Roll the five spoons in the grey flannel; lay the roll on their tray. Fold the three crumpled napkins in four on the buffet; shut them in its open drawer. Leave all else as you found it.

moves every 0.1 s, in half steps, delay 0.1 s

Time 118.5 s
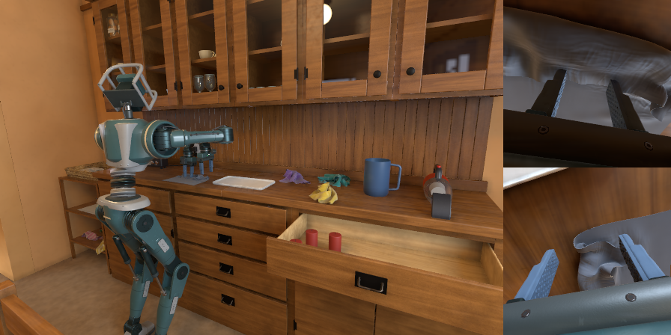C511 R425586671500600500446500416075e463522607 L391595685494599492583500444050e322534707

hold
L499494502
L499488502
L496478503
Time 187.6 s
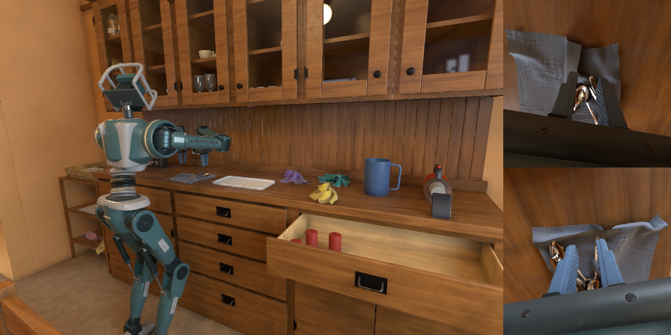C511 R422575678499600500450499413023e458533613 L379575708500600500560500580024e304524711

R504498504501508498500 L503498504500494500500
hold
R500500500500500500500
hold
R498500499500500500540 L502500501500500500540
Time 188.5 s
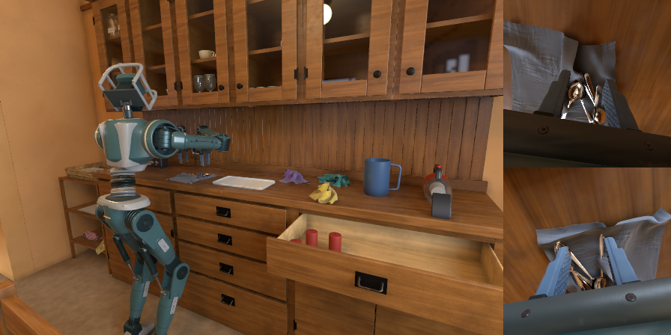C511 R422575679500600500446500416046e457533614 L381575708501600500558499582045e305524711

R484512501e496502504 L521510490500510500500e520500501
R488508501 L513506493500506500500
L506504496
hold
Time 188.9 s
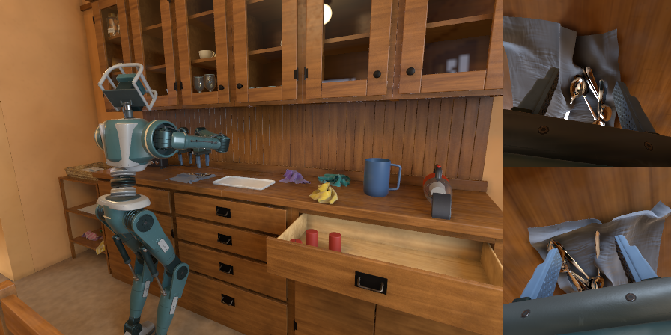C511 R419577679500600500444500417065e456533615 L384577706500600500563500578066e309524710

hold
hold
R504502502500502500494 L498502504500500500494
R507504508 L497504505
R515508514500500500494 L496510509500498500494
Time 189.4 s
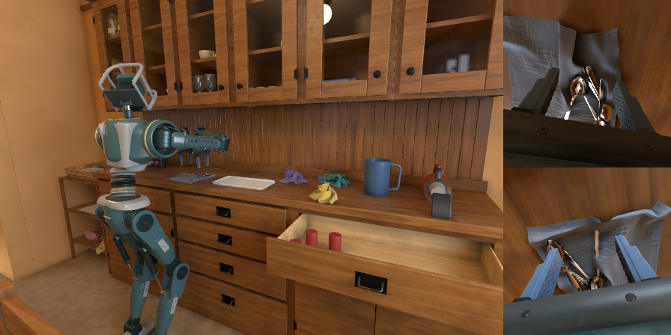C511 R419578679500600500444500417065e456533615 L385578706500600500563500577062e309524710

R521510522500500500494 L495514513500496500500
R526514529 L494518517500496500494
R532516534502500501494 L492522521500496500500
R537520539 L490526524500494500494
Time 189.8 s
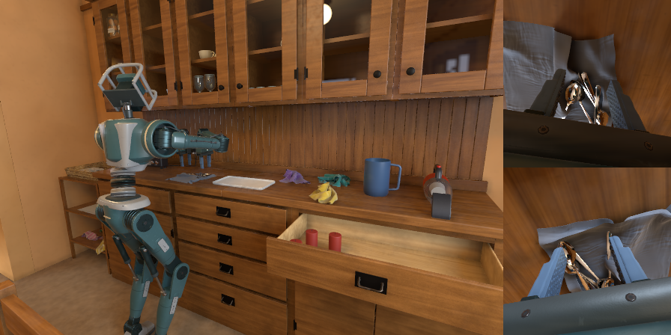C511 R423580684500600500443500418053e455534617 L384581709500600500562500579050e308525710

R540522540500500500494 L489526526500494500500
R537520539 L490524524500494500494
R529516532501500498494 L492522521500494500500
R521516522 L496520512500496500494
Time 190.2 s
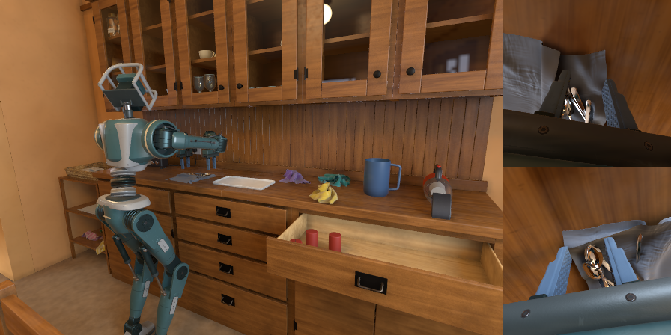C511 R431584692499600500443499418041e452534620 L381586714500600500558500581038e306528710

R512520513502500501494 L497520505
R504528504 L499522502500500500494
R500532500500500500494 L499524502
R499530502 L502524501500500500494
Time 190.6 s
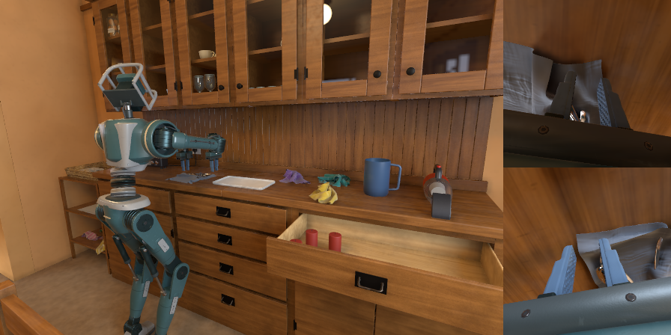C511 R434589695499600500443500418029e450536622 L381591716500600500557500582026e306530710

R500528500500500500494 L500522500
R500524500 L500518500500500500494
R500516500500502500494 L500512500
L500506500500500500495
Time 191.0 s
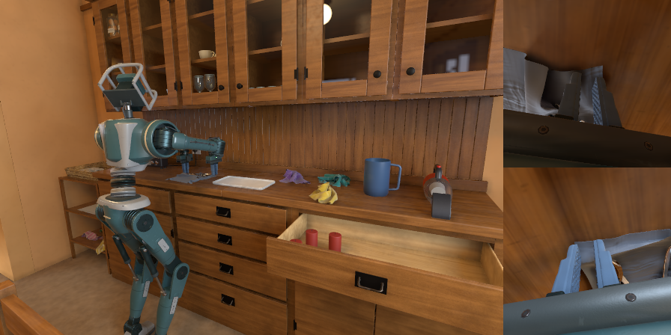C511 R434595695499600500443500418017e450538622 L381595716500600500557500582014e306532710

R500502500500500500496 L500502500
L500500500500500500497
hold
L500500500500500500508
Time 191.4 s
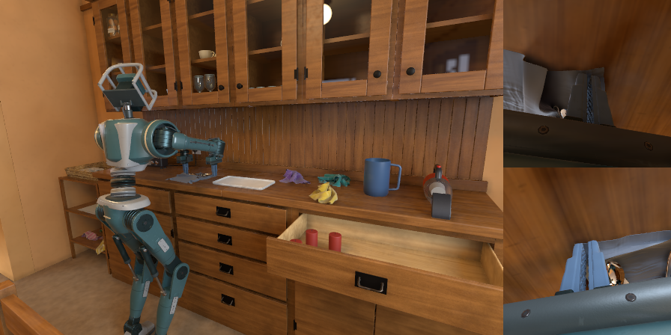C511 R434596695499600500443500418005e449539622 L381596716500600500557500582000e306533710

hold
R500502500 L500502500
R500504500 L500504500
R500506500
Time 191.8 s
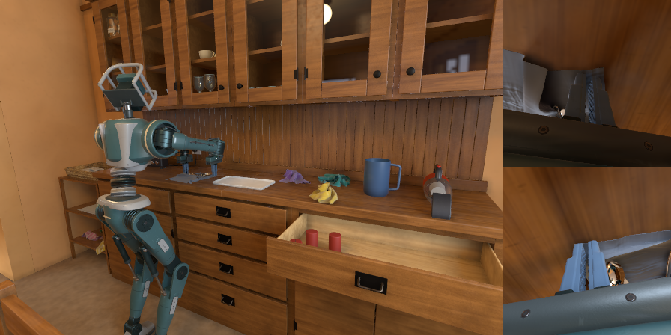C511 R434596695499600500443500418005e449539622 L381596716500600500557500582006e306533710

R500506500 L500504500
R500504500
R500504500 L500504500
R500504500
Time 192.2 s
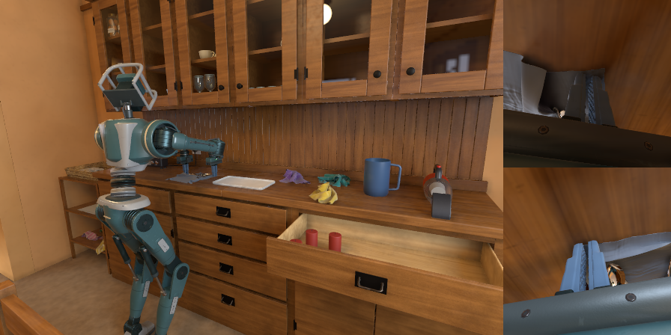C511 R434597695499600500443500418005e449539622 L381597716500600500557500582006e306533710

R500506500 L502504501
R502506501 L503504504
R504506500 L504504506
R506506501 L506504510
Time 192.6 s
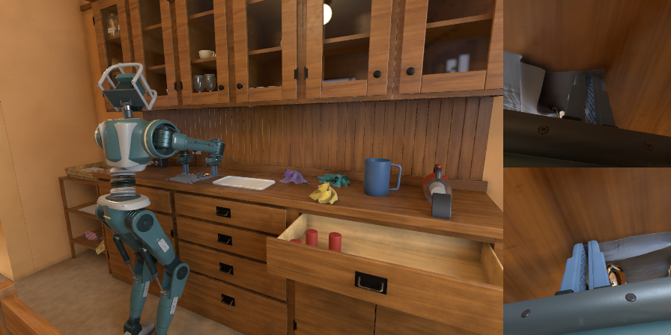C511 R434598695499600500443500418005e449539622 L381597716500600500557500582006e307533709

R509506500 L507504513
R511506501 L510504516
R513506502 L511504519
R513504502 L512504521
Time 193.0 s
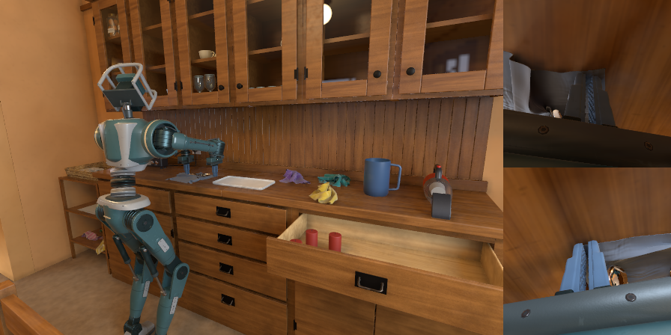C511 R435598695499600500443500418005e449539622 L382597719500600500557500582006e309533709

R513504500 L513502522
R515504501 L515502523
R515506501 L515504523
R514504503 L512504524
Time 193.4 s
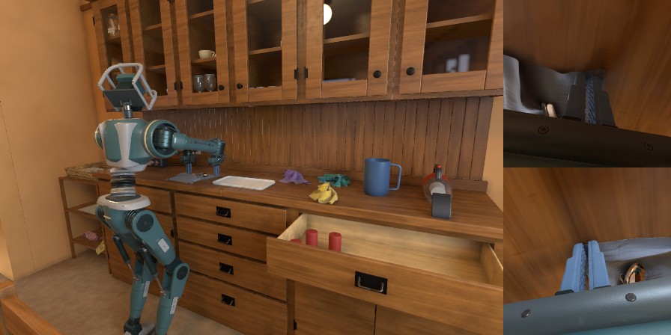C511 R438598695499600500443500418005e450539621 L385597723500600500557500582006e312534709

R514504503 L513504522
R513506502 L513504522
R513506502 L512504520
R512504499 L510502516
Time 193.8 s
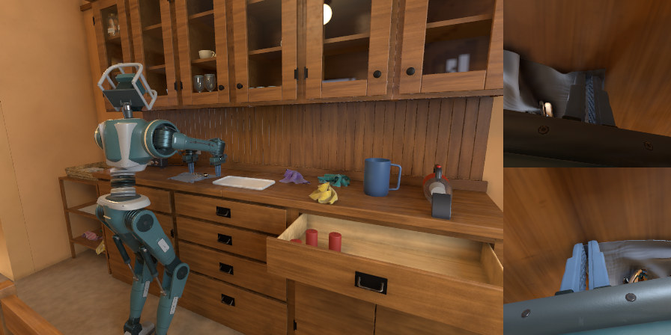C511 R440598696499600500443500418005e450539621 L388597728500600500557500582006e316534708

R509504500 L508504515
R509506500 L507504513
L505504507
L504504506
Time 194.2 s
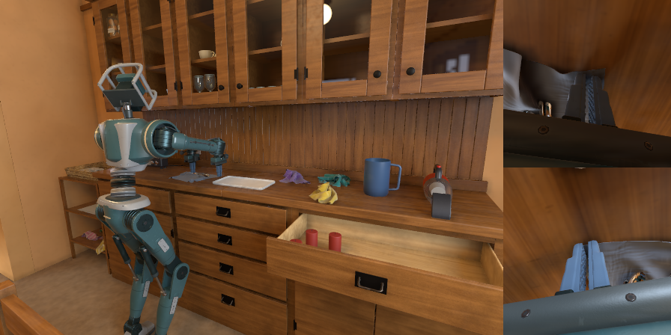C511 R442598696499600500443500418005e450539621 L390597731500600500557500582006e319534708

hold
hold
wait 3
R503500499 L499498502
R503494499 L499492502
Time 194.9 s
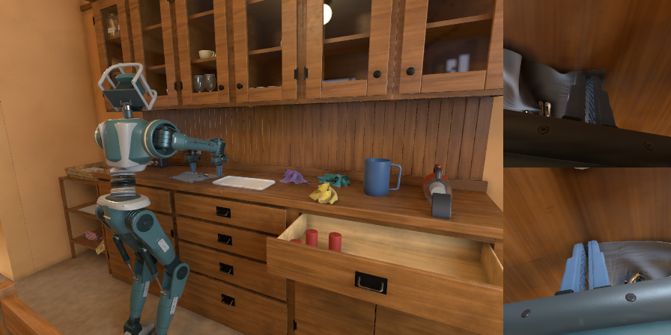C511 R442598696499600500443500418005e450539621 L390597731500600500557500582006e320534707

R502482501501500498500 L500482500
R500472500501498498540 L501472498503500499540
R495470497501498498540 L501470494503500499540
R487474491498500499540 L499472488500500500540
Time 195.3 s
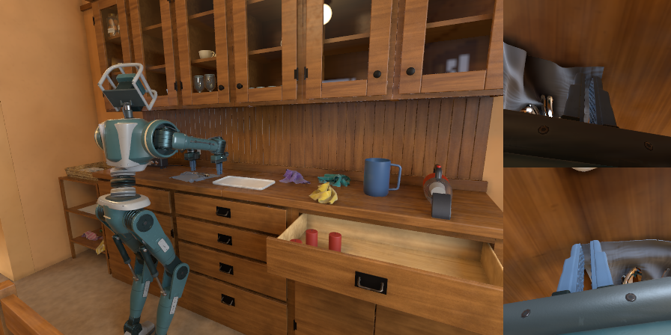C511 R442593696500600500444501417014e450537621 L390593731500600501557499582012e319532708

R477476484498500499540 L497474479500502500540
R468472479500500500538 L497474470500502500540
R460470473 L497472462
R454468470 L497468458500502500500
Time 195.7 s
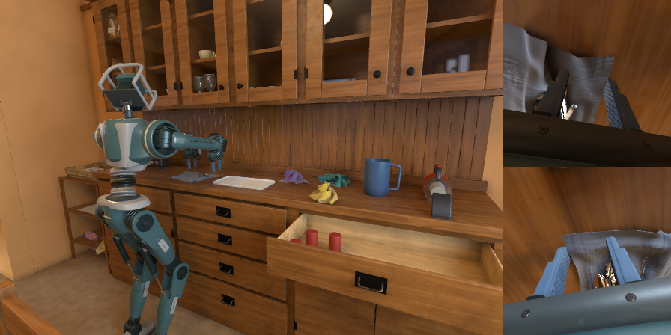C511 R437587692501600500444501417050e453535619 L390587726500600501557499582048e317530709

R456470471 L497470458500504500500
R459472475 L497474462
R468478479 L498478472
R476482486 L497482479499502502500
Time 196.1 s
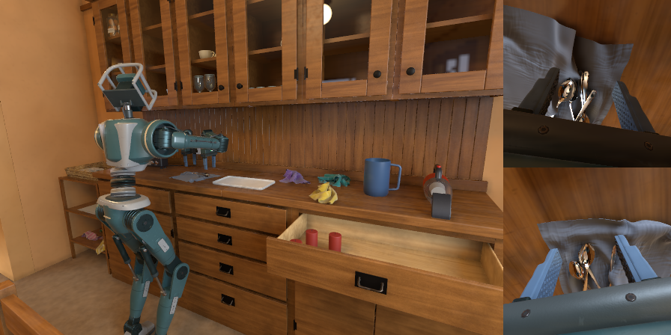C511 R427581687501600500444501417066e455534617 L389581718500600501559499581066e314528709

R483488489 L499488484
R487492494 L499494488
L501498494498500499500
R498500499
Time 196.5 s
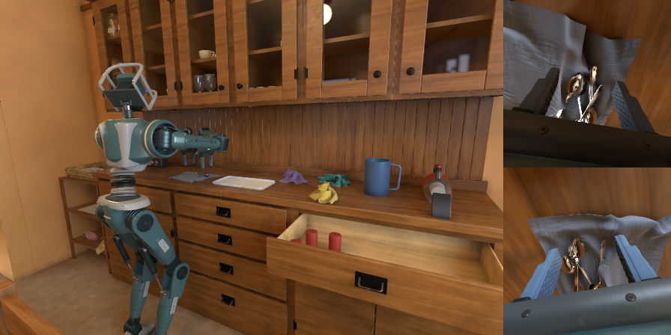C511 R424579685500600500443500418066e455533617 L389579714500600501559499580066e314526709

L500500500
hold
R500500500500500500494 L500500500500500500494
R496502498502500501500 L502502496503502499500
R489506495503500504500 L504504491504506496494
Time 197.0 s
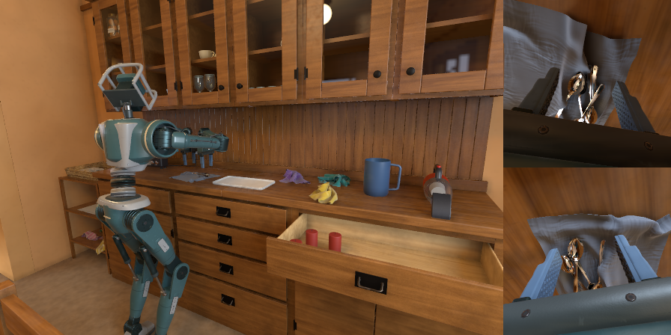C511 R424579684500600500444500417064e455533617 L389578714500600500559500580065e314527709

R481510488504500506494 L510508480509512491494e490498502
R475514483504500509500 L513510473513518488500
R470518480506500510494 L515512470516522486494
R466520478508500511500 L519512467517522484500
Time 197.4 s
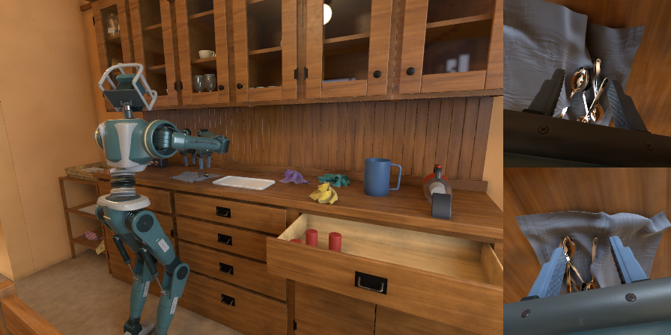C511 R420581682496600503444500417054e457536615 L391580711506600506566491575054e312527710

R471520481506500510494 L517512471513518487496
R479518487504500509500 L513512479510514489500
R487522494502500505494 L509516491
R496528498 L504522500503502499500
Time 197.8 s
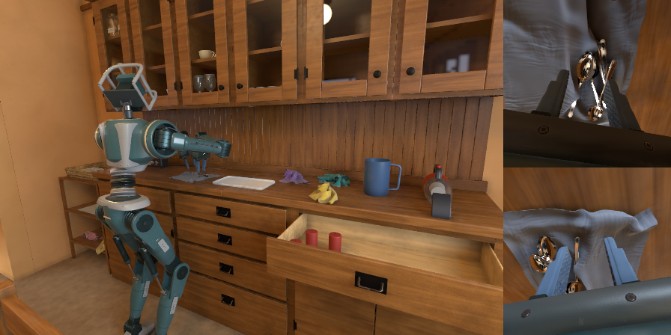C511 R414585678489599508444500417042e458540610 L394582705518597515574477563044e311529710

R500532500500500500494 L504524504
R502532501 L505524503
R500532500500500500494 L505522503
R500528500 L503522504
